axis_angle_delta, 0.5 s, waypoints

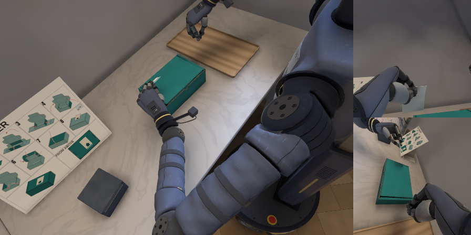R 504 -175 186, 0 0 -100, 67 74 0, 0, tips 14 40 124, 22 49 125, 4 49 125, -12 51 122, -27 53 110. L 530 132 199, 61 -72 -33, -57 -10 -82, 0, tips 16 -43 123, 17 -52 125, 6 -45 63, -10 -43 56, -22 -42 51. Base. Camera 115 508 811, 36 -40 -84, -86 -50 -13

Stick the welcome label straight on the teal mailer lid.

right position: 0.0 0.0 0.0; thumb: 0.1 0.4 -0.1; index: 0.0 0.2 0.0; middle: 0.0 0.0 0.0; ring: 0.0 0.0 0.0; little: 0.0 0.1 0.0
left position: 0.8 -13.2 -0.3; rotation: -0.78 -0.19 -0.59 2.9; thumb: 0.4 -1.5 -0.6; index: 0.4 1.7 -0.8; middle: 0.0 0.0 0.0; ring: 0.0 0.0 0.0; little: 0.0 0.0 0.0
base: 0.0 0.0 0.0
